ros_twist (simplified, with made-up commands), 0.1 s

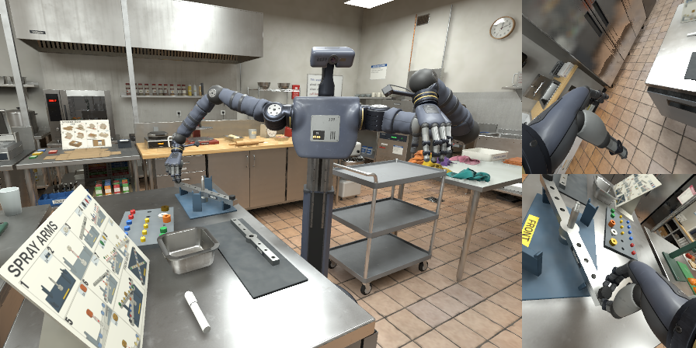R 79 -721 988, 0 0 -100, 99 10 0, 19, tips 13 29 124, 24 64 125, 6 62 124, -10 40 61, -21 40 54. L 562 237 1246, 0 0 -100, -100 0 0, 96, tips 15 12 123, 21 -106 124, 4 -106 125, -13 -107 122, -28 -104 102. Base. Camera 1398 -80 1392, -95 -15 -26, -16 99 1

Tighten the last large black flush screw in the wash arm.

right_twist: {linear: {x: 0.002, y: -0.003, z: 0.001}, angular: {x: -0.01, y: -0.03, z: -1.92}}
right_gripper: {position: 0.005}
right_thumb: {thumb_x: -0.001, thumb_y: -0.016, thumb_z: 0.006}
right_index: {index_x: 0.001, index_y: 0.015, index_z: 0.010}
right_middle: {middle_x: -0.002, middle_y: 0.007, middle_z: 0.013}
right_ring: {ring_x: 0.000, ring_y: 0.000, ring_z: 0.000}
right_little: {little_x: -0.005, little_y: -0.002, little_z: -0.016}
left_twist: {linear: {x: 0.000, y: 0.000, z: 0.000}, angular: {x: 0.00, y: 0.00, z: 0.00}}
left_gripper: {position: 0.096}
left_thumb: {thumb_x: 0.000, thumb_y: 0.000, thumb_z: 0.000}
left_index: {index_x: 0.000, index_y: 0.000, index_z: 0.000}
left_middle: {middle_x: 0.000, middle_y: 0.000, middle_z: 0.000}
left_ring: {ring_x: 0.000, ring_y: 0.000, ring_z: 0.000}
left_little: {little_x: 0.000, little_y: 0.000, little_z: 0.000}
cmd_vel: {linear: {x: 0.000, y: 0.000}, angular: {z: 0.00}}
